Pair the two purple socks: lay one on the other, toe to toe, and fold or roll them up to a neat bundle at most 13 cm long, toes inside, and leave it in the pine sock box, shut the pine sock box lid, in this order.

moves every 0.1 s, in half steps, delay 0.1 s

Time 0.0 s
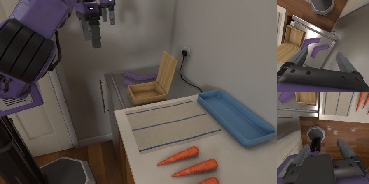C533 R461544400499600500553500415094e450525324 L459548508500600500447500585094e379508487

hold
B500500498
B500500491
B500500482
B500500472
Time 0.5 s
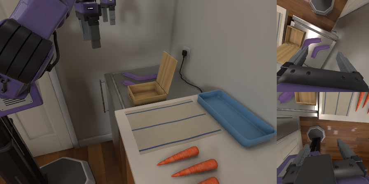C533 R460544397499600500551500414094e448525322 L462548506500600500449500586094e381508487

R501500496 B500500463
L501500496 B500500454
L501500496 B500500447
R499500499 B500500440
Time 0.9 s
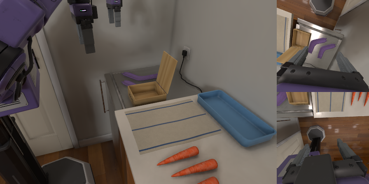C533 R459544386499600500542500409094e441525314 L472548494500600500458500591094e388508484

B500500434
B500500428
L500498497 B500500424
B500500419
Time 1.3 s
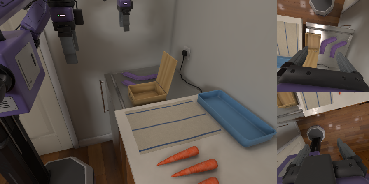C533 R452545363499600500521500402094e416525296 L488548465500600500479500598094e406508474

R499500499 B500500417
B500500415
B500500414
R497498500 B500500414
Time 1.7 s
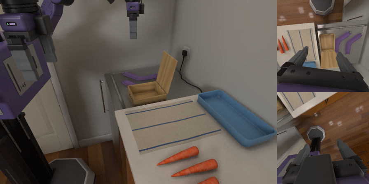C533 R441545344500600501500501400094e395525287 L498548436500600500500500600094e418508463

B500500415
B500500418
B500500421
B500500426
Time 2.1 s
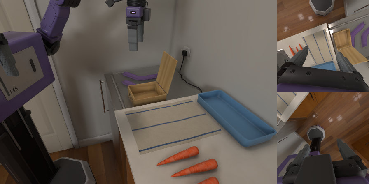C533 R423544325500600501476501403094e364525281 L501548400500600500525500597094e430508446

B500500431
R501500501 B500500437
L500500503 B500500443
B500500451
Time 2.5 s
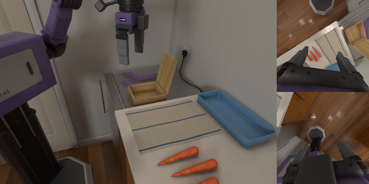C533 R406544313500600501457501410094e339525281 L497548372500600500543500590094e436508430

B500500460
B500500468
L502500504 B500500477
R503500503 B500500486
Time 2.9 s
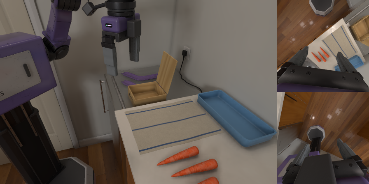C533 R395544308500600501447501415094e324525284 L492548356500600500553500585094e438508420

L503500506 B501500497
L503500503 B505500509
B513500523
R507500501 L506502500 B522501538
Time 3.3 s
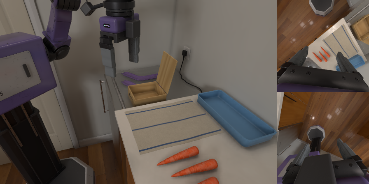C533 R397544308500600501448501414094e326525283 L494547357501600500552500585094e440508419

B530501552
L513506501 B536502562
B540502569
L503500506 B543503575
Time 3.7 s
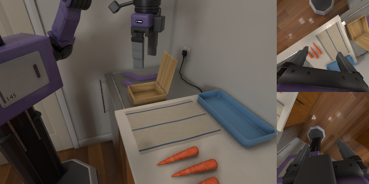C533 R427545309500600501463501407094e360525273 L514548375500600500537500593094e449508427

B545503577
B545503576
B542503572
B538503566
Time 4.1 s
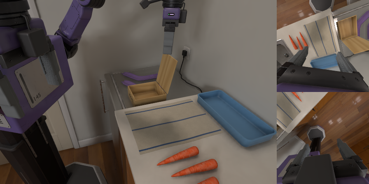C533 R463545319499600501485500401094e405525270 L533548402500600500515500599094e459508439

B533502556
B527501544
B519501531
L493496496 B510501518
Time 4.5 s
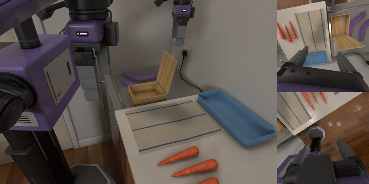C533 R484545330499600500498500400094e434525272 L543548422500600500502500600094e463508448

L494496495
R493498496 L493496493
R493498496
hold
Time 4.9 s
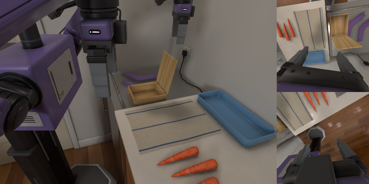C533 R485544330500600500499500400094e435525273 L542548422500600500501500600094e464508448

hold
hold
hold
hold
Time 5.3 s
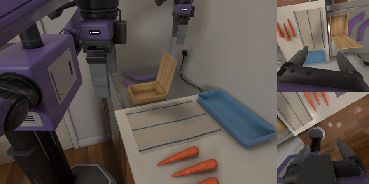C533 R485545330499600500499500400094e435525272 L543548422500600500501500600094e464508448

hold
hold
hold
B500500500
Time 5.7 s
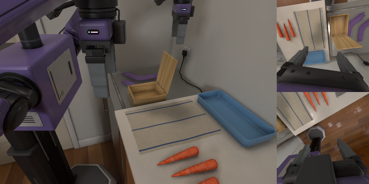C533 R485544330500600500499500400094e435525272 L542548422500600500501500600094e464508448

L499502501499502501500
L496510507499506504500
L491522516496512510500
L487536526493520516500e512508536
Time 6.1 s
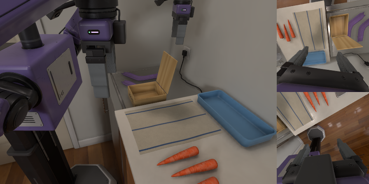C533 R485544330500600500499500400094e435525272 L542549423499600499503501600094e464508449

L481546534489530520500e516512553
L474556542487538523500e519518567
L467562546482546525500e518524577
L458566551478554526500e518532589
